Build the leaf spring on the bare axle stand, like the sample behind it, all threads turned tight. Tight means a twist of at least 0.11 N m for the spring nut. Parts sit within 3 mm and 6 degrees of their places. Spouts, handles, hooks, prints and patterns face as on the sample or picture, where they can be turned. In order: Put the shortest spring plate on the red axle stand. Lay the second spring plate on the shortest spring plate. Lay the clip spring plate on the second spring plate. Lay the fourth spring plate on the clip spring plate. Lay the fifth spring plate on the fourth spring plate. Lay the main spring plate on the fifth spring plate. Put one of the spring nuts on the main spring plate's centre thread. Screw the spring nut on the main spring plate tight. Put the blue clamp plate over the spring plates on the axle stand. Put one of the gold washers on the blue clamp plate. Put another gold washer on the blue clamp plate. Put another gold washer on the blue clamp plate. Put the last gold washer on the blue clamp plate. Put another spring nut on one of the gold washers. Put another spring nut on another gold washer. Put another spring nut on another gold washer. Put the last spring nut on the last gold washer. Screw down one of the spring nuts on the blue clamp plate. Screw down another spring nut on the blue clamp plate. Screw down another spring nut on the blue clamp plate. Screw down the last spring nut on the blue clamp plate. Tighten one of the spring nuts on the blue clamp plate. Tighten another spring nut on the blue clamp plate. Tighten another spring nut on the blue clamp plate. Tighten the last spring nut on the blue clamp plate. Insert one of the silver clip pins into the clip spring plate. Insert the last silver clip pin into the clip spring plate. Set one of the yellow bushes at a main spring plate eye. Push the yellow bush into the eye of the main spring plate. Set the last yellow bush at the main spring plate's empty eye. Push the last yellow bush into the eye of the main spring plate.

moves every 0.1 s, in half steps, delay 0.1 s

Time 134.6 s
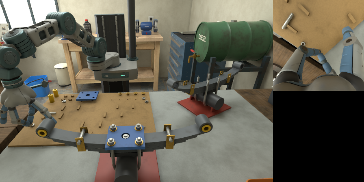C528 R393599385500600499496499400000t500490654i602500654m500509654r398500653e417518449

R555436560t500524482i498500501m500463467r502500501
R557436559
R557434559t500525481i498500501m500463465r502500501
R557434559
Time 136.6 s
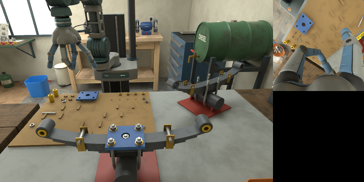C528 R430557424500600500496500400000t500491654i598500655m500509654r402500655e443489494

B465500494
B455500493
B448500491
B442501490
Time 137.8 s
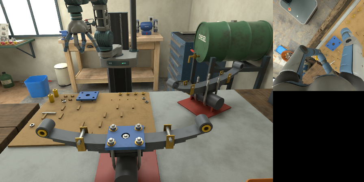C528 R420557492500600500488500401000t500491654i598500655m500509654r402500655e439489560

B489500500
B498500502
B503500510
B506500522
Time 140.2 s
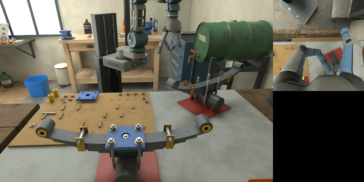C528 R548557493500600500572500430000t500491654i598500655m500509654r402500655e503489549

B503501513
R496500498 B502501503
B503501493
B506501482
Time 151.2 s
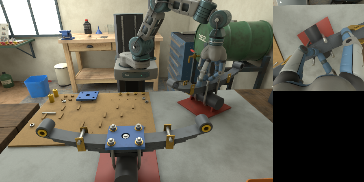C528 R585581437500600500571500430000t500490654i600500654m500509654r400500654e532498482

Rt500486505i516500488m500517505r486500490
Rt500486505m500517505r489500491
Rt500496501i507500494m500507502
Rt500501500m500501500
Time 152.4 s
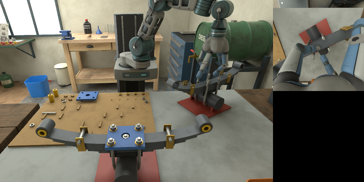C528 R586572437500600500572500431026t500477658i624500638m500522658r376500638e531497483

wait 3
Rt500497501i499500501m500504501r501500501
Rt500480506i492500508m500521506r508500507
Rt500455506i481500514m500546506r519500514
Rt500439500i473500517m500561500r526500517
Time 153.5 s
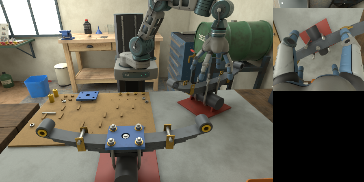C528 R586572437500600500572500431160t500409658i596500657m500590659r405500657e531497483

hold
R500500500500488500500t500511500i487500500m500489500r512500500
R499500498500470500500r512500500
R499500498500438500500t500511500m500489500r511500500
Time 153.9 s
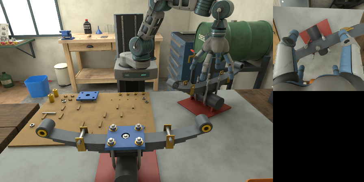C528 R586572437500600500577500436156t500413658i588500658m500588658r412500658e531497483

R497500499500410500500t500510499i490500499m500490499r510500499
R498500501500398500500t500510500i489500500m500490500r511500500
R500500500500396500500t500511500i488500500m500490500r511500500
R500500500500396500500t500511500i488500500m500489500r512500500
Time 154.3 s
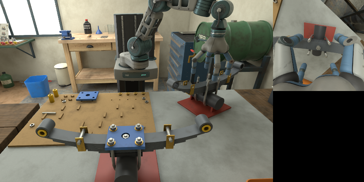C528 R586572437500600500600500496130t500426658i575500658m500575658r425500658e530498482

R499500498500396500500t500511500i489500500m500489500r511500500
R499498498500396500500t500511500i489500500m500490500r511500500
R500498500500396500500t500511500i488500500m500489500r512500500
R500500500500396500500t500511500i488500500m500489500r512500500
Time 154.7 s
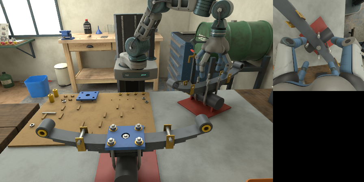C528 R586572437500600500574500567105t500439658i562500658m500563658r438500658e528499480

R500500500500396500500t500512500i488500500m500489500r512500500
R499500498500396500500t500512500i488500500m500488500r512500500
R497500499500396500500t500512500i488500500m500488500r512500500
R500500500500396500500t500513500i488500500m500487500r512500500
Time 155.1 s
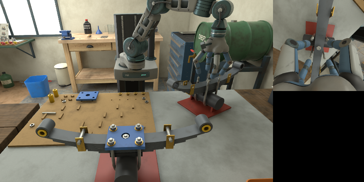C528 R586572437500600500506500600078t500454658i549500658m500551658r451500658e528500479

R500500500500402500500t500513500i487500500m500487500r513500500
R500500500500438500500t500513500i487500500m500487500r513500500
Rt500513500i487500500m500486500r513500500
Rt500506500i487500500m500486500r513500500
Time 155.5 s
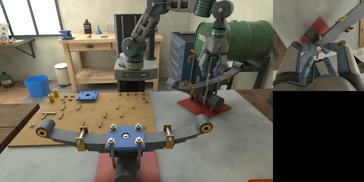C528 R586572437499600500451500587047t500469658i534500658m500536658r466500658e527501478

Rt500506499i494500499m500488499r506500499
Rt500504499i494500499m500493499r506500499
R500502500t500506498i494500497m500494497r506500497
R500510500t500502500i498500500m500498500r502500500
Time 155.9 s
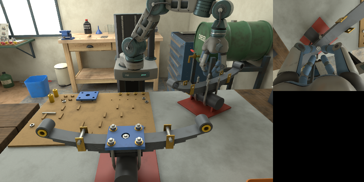C528 R586572437499600500451500587027t500477657i525500657m500523657r475500657e527501478

R500512500t500504498i494500497m500492497r506500497
R500508500t500499501i501500501m500500501r499500501
Rt500503499i496500499m500496498r504500499
Rt500507497i490500496m500491495r510500496
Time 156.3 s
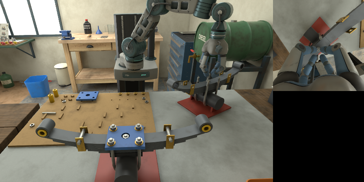C528 R586574437499600500452500587020t500480657i521500656m500519656r479500656e527501478

Rt500498500i501500501m500503501r499500501
hold
Rt500494503
hold
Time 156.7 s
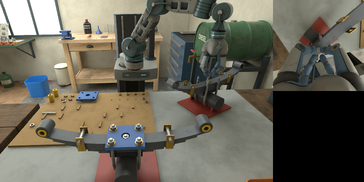C528 R586574437499600500452500587021t500479656i520500656m500520656r480500656e527501478

hold
hold
R498516501500488500500
R499532503501478497500
R499538503501474497500
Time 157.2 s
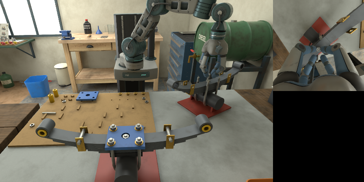C528 R586575437499600500449500586025t500478658i522500657m500522657r478500657e527501478

R498532501500476500500
R500518500
R500506500500496500500
hold
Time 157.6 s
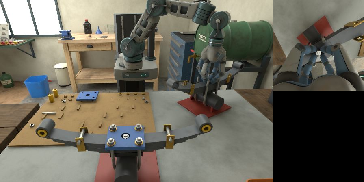C528 R586582437500600500436500577025t500478658i522500657m500522657r478500657e527502477

hold
R500500500500504500500t500505500i496500501m500496501r504500501
R500500500500510500500
R500500500500524500500t500506500i496500500m500495500r504500500
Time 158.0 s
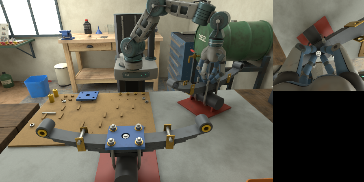C528 R586582437500600500436500577024t500479658i521500657m500521657r479500657e527502477

R500498500500542500500t500505500i494500500m500494500r505500500
R500500500500570500500t500504498i494500497m500494497r506500497
R500500500500594500500t500507496i489500495m500489495r511500495
R500500500500604500500t500510494i485500491m500485491r514500492
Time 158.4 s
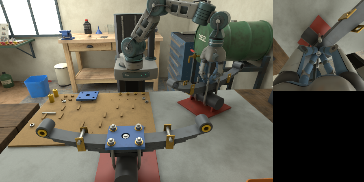C528 R586582437500600500464500593015t500483658i517500658m500517658r483500658e527502477

R500500500500606500500i486500492
R500498500500606500500
R500498500500606500500
R501498502501606502500
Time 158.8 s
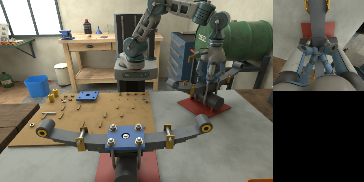C528 R586582437500600500540500592013t500484657i516500657m500516657r484500657e528500478

R501498502501606502500
R501498502500604500500
R498498501500604500500
R498498501500606500500
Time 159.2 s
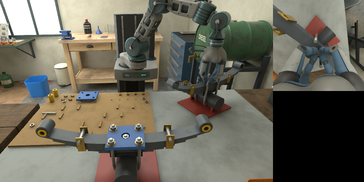C528 R586582437500600500593500537013t500484657i516500657m500516657r484500657e530499479

R501498502500606500500
R501498502500606500500
R501498502500606500500
R501498502500606500500
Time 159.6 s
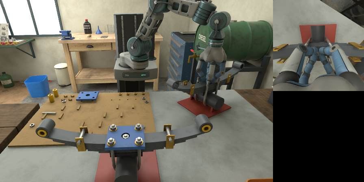C528 R586582437500600500592500460013t500484657i516500657m500516657r484500657e531499481

R500498500500606500500
R500498500500606500500
R501498502500606500500
R501498502500604500500
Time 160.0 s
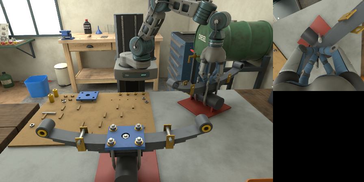C528 R586582437500600500536500407013t500484657i516500657m500516657r484500657e533498483

R500498500500604500500
R500498500500606500500
R500498500500606500500
R501498502500606500500
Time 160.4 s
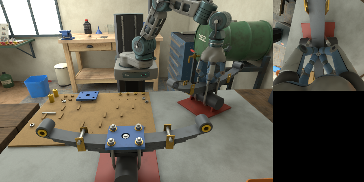C528 R586582437500600500451500413013t500484657i516500657m500516657r484500657e535497485

R500498500500606500500
R500498500500606500500
R500498500500606500500
R501498502500606500500
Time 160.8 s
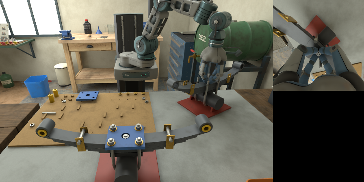C528 R586582437500600501407500464013t500484657i516500657m500516657r484500657e537497486

R501498502498606501500
R500498500498604501500
R500498500500598500500
R500498500500562500500
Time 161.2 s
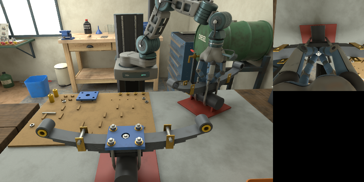C528 R586582437500600500408500540013t500484657i516500657m500516657r484500657e539497488

R500498500500522500500
R500498500500504500500
hold
hold
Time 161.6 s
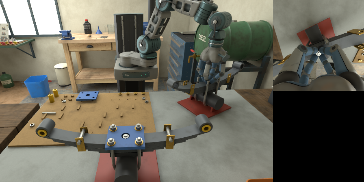C528 R586582437500600501423500564013t500484657i516500657m500516657r484500657e539497489

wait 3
R498496501
hold
hold
Rt500504498i493500497m500493497r507500497
R500496500500498500500t500501500i501500500m500501500r501500500
R500496500500492500500t500498500i502500500m500502500r498500500
R500498500500484500500t500496500i504500500m500504500r496500500
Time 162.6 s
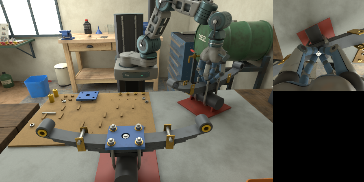C528 R586582437500600501422500563014t500484657i517500657m500517657r484500657e539497489

R498498501500468500500
R498500501500450500500
R498500501500424500500t500498500r498500500
R500500500500400500500i501500500m500501500
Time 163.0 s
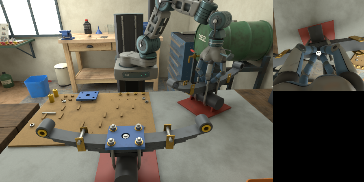C528 R586582437500600500410500543021t500480657i520500657m500520657r480500657e539497488

R500500500500390500500r498500500
R500500500499390498500
R500500500499390498500m500501500
R500500500500388500500
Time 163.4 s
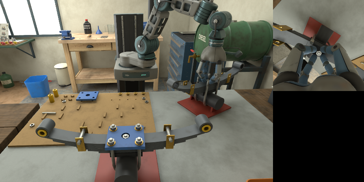C528 R586582437500600500405500468023t500479657i521500657m500521657r479500657e537497487

R500500500500388500500i501500500
R499498498500388500500t500499500
R497498499500388500500
R498502501500388500500
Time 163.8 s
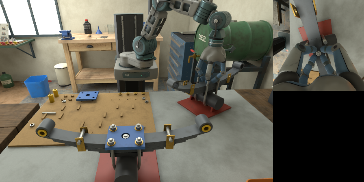C528 R586582437500600500459500409022t500479657i522500657m500521657r478500657e534497485

R500502500500390500500r499500501
R500500500500390500500
R500498500500388500500
R500500500500388500500
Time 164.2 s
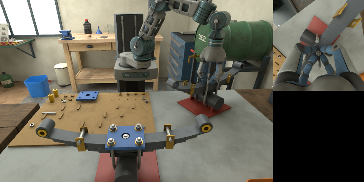C528 R586582437500600500540500408024t500478657i522500657m500521657r478500657e532498483

R500500500500390500500
R500500500500390500500
R498500501501388502500
R498500501500388500500i502500501r499500500
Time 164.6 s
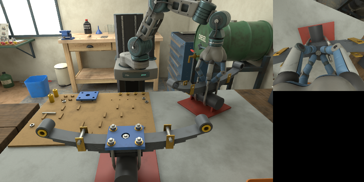C528 R586581437501600500594499467024t500478657i521500657m500521657r479500657e531498481

R499500498500388500500t500499501
R500500500500388500500
R501500502500388500500
R500500500499390498500
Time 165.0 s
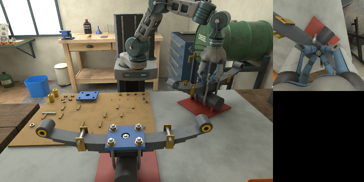C528 R586582437500600500588500547024t500478658i522500657m500521657r478500657e529500479

R499500498499390498500
R500498500500388500500
R500500500500388500500
R500500500500388500500
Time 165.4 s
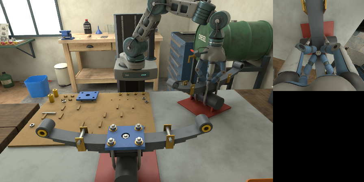C528 R586581437500600500525500597023t500478658i522500657m500521657r478500657e528501478

R499500498500388500500
R500500500500396500500
R500500500499434498500
hold
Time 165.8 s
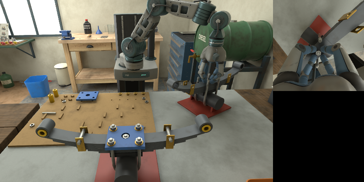C528 R586582437500600500447499585024t500478658i522500657m500521657r478500657e527502477

hold
hold
hold
hold
R500500500500504500500t500505500i495500500m500496500r504500500
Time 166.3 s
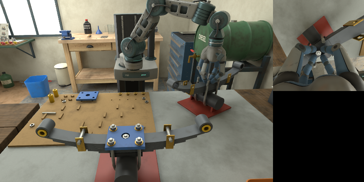C528 R586582437500600500439500579024t500478658i522500657m500521657r478500657e527502477

R500500500500510500500
R500500500500524500500t500506500i495500500r505500500
R500498500500542500500t500505500i495500500m500496500r505500500
R498498501500572500500t500501499i498500500m500498500r502500500
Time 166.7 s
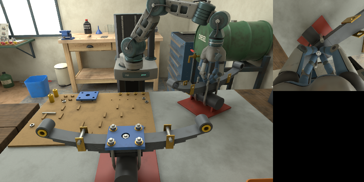C528 R586582437500600500449500586017t500482658i518500658m500518657r482500657e527502477

R498500501501596502500t500505497i494500497m500495497r505500497
R499502503501606502500t500508495i489500493m500489494r510500494
R500502500500610500500t500510495i485500492m500486493r514500492
R500500500500610500500m500488494
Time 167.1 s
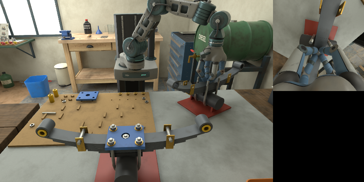C528 R586582437500600500517500599012t500484657i516500657m500515656r484500657e528501478

R500500500500610500500i488500494m500490495
R500502500500608500500t500504499i495500498m500498499r505500498
R501506502501608502500t500501500i498500499m500499500
R500506500503610501500t500502499i497500498m500498499r503500499
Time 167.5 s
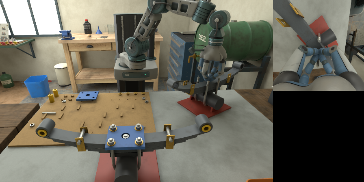C528 R586581437500600500583500556004t500488655i511500655m500511654r489500654e529499479

R500506500500610500500t500503498i495500497m500496498r505500498
R500508500500610500500t500504498i493500497m500494497r506500497
R500508500501610502500t500505498i492500496m500493497r507500497
R500506500503608501500i491500496m500492496r508500496
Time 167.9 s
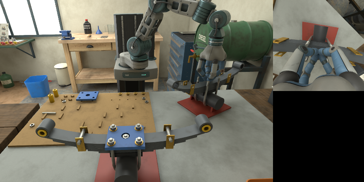C528 R586581437500600500597500478003t500489655i511500655m500511654r489500654e530498481

R500506500502608499500t500506497i491500495
R500508500500610500500
R500508500501610502500r508500496
R500508500501610502500t500497502i503500503m500503503r493500503e506500501
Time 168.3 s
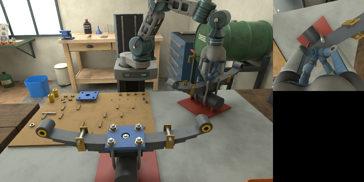C528 R586581437500600500551500414002t500489655i511500654m500511654r489500654e532498482

R500508500500608500500t500498501i501500501m500501501r499500501
R500508500500608500500t500502499i495500498m500495498r505500498
R500508500503610501500t500507496i489500494m500490495r512500494
R498508501503610501500
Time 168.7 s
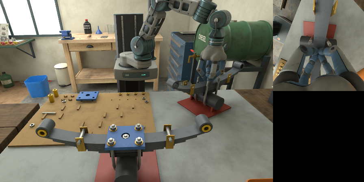C528 R586581437500600500473500404004t500488656i511500655m500511655r488500655e533497484

R498508501500610500500
R498508501501610502500
R498508501501608502500
R499508503501608502500
